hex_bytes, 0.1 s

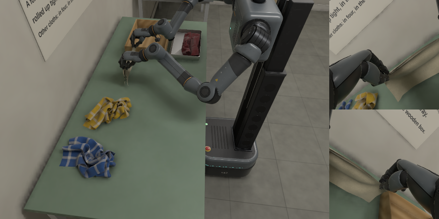R -178 828 1306, -43 90 6, -89 -43 14, 0, tips 16 40 125, 24 53 126, 6 52 125, -14 42 56. L -212 827 1093, -43 90 7, 89 44 -13, 0, tips 16 -36 124, 24 -51 125, 6 -53 125, -14 -43 56. Base. Camera 963, 1 73 68, 100 -1 0

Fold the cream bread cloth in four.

80977D8207C78147EDFFF8008008008008008008008008008008008007F488F81F8387F37F4FFF800800800800800800800800800800800800800800800
